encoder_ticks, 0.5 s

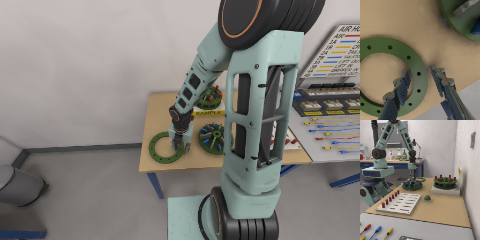R joints 2 25 22 136 -25 22 62, 344 104 825, 0 0 -100, -36 -93 0, 47. Torso joints 330. Base. Camera -3 130 1463, 65 -4 -76, -6 -100 0
2069,2336,2299,3592,1768,2304,2758,47,330,0,0,2048

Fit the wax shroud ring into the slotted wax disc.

2062,2340,2293,3592,1763,2298,2764,15,330,0,0,2048
